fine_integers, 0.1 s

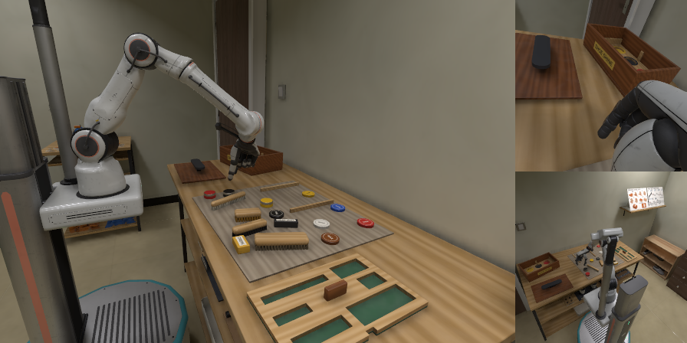R 565 -3 95, -25 18 -95, 55 83 1, 37, tips 21 26 177, 22 107 178, 9 61 105, -14 57 94, -30 55 84. Base. Camera 203 -1056 440, 40 87 -29, 91 -41 1
56453,-301,9464,-8178,-27176,-1457,3727,2123,2560,17703,2159,10686,17812,924,6149,10482,-1383,5697,9365,-3003,5512,8450,0,0,0

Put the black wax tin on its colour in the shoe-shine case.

54118,-3220,6981,-8308,-26720,-1519,3726,2131,2492,17706,2153,10688,17833,925,6160,10434,-1389,5702,9297,-2966,5502,8453,1,0,0
